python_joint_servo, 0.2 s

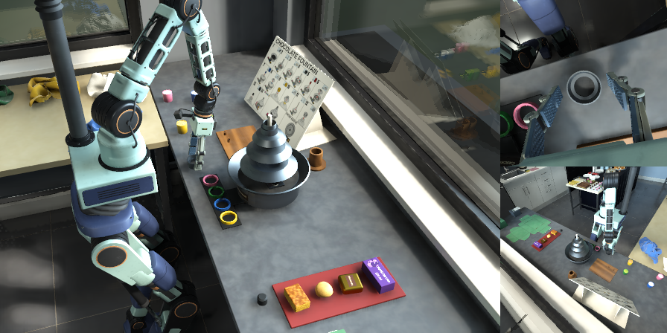R joints -24 40 7 128 6 23 28, 288 187 792, -21 1 -98, 7 100 0, 84. Torso joints 372. Base. Camera -76 -1336 1971, 28 74 -62, 94 -35 0
arm.servo_j([-0.423, 0.701, 0.115, 2.229, 0.100, 0.393, 0.488])
arm.gripper.move(0.084)
torso.move(0.372)
base.move(0.000, 0.000, 0.000)

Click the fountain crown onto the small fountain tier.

arm.gripper.move(0.044)
